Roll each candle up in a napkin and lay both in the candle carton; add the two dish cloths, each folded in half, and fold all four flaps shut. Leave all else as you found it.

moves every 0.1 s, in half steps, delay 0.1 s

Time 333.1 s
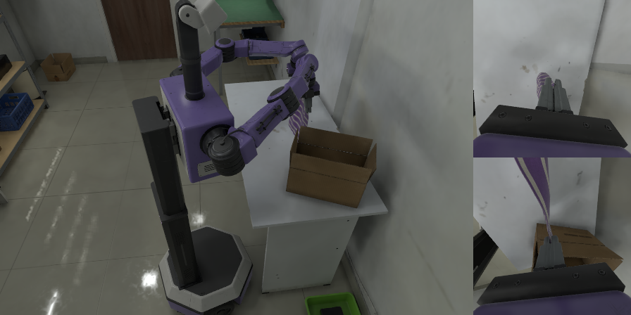C543 R581706550515598488599486509002e540648480 L576706611511596525599487508006e486654599

hold
hold
hold
hold
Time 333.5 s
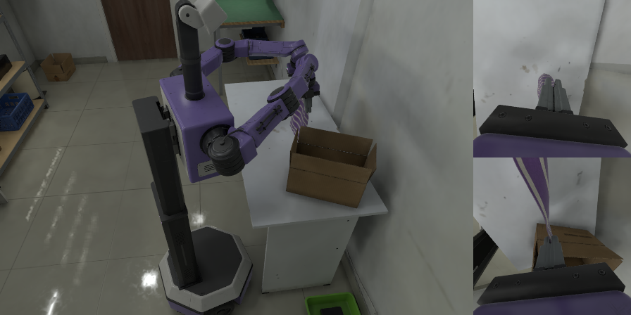C543 R581706550515598488599486509002e540648480 L576706611511596525599487508006e486654599

hold
hold
hold
hold
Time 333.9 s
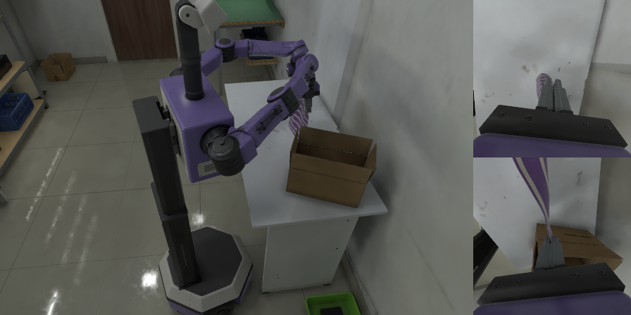C543 R581706550515598488599486508002e540648480 L576706611511596525599487508006e486654599

hold
hold
hold
hold
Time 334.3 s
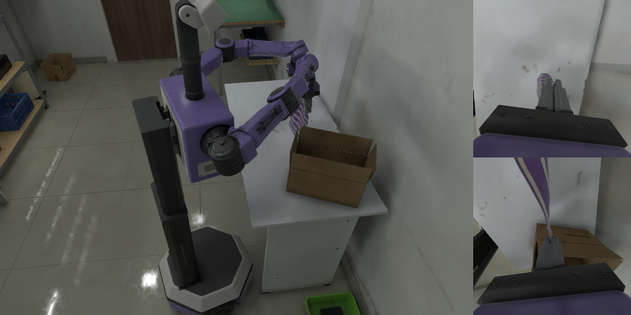C543 R581706550515598488599486508002e540648480 L576706611511596525599487508006e486654599

hold
hold
hold
hold
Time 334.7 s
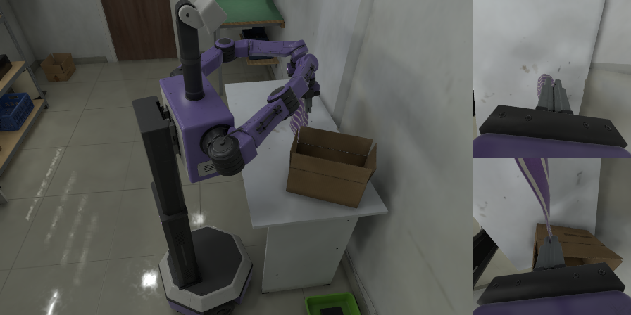C543 R581706550515598488599486508002e540648480 L576706611511596525599487508006e486654599

hold
hold
hold
hold
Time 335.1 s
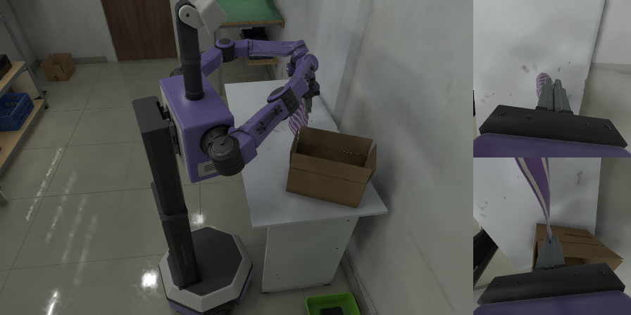C543 R581706550515598488599486508002e540648480 L576706611511596525599487508006e486654599

hold
hold
hold
hold
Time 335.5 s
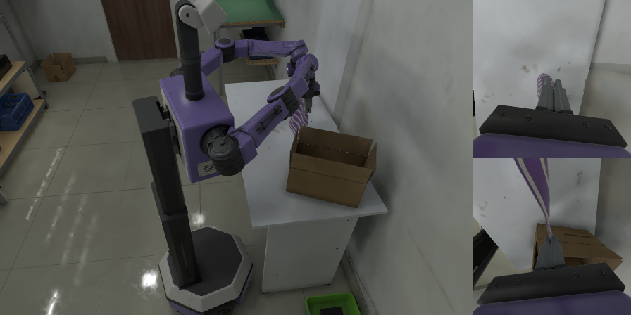C543 R581706550515598488599486508002e540648480 L576706611511596525599487508006e486654599

hold
hold
hold
hold
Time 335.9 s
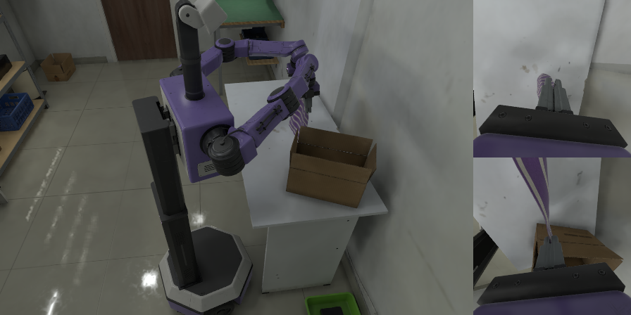C543 R581706550515598488599486508002e540648480 L576706611511596525599487508006e486654599

hold
hold
hold
hold
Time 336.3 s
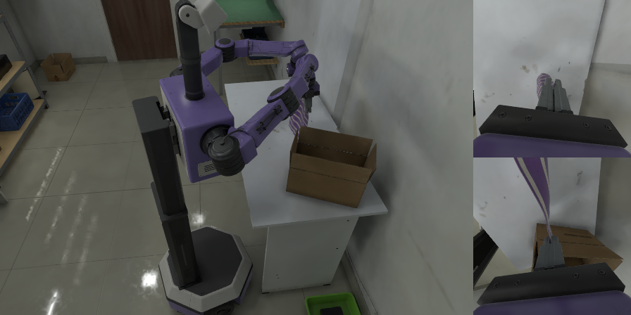C543 R581706550515598488599486508002e540648480 L576706611511596525599487508006e486654599

hold
hold
hold
hold
